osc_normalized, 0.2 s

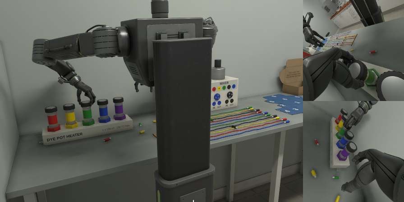R 408 -71 223, 0 0 -100, 65 76 0, 66, tips 12 0 105, 20 79 105, 6 79 105, -9 34 56, -18 33 50. L 492 235 179, 0 0 -100, 60 80 0, 52, tips 12 -7 105, 20 -71 105, 5 -72 105, -9 -35 47, -18 -35 43. Base. Camera -825 452 528, 88 -40 -27, -43 -90 -4

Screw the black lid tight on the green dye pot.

[0.000, 0.000, 0.000, 0.000, 0.000, 0.000, -0.64, 0.000, 0.000, 0.000, 0.000, 0.000, 0.000, 0.000, 0.000, 0.000, 0.000, 0.000, 0.000, 0.000, 0.000, 0.000, -0.005, 0.002, 0.000, 0.003, 0.003, 0.083, 0.05, 0.005, 0.103, 0.012, 0.006, -0.052, 0.004, -0.001, -0.054, 0.013, 0.000, 0.000, 0.000, 0.000, 0.000, 0.000, 0.000, 0.000, 0.000]
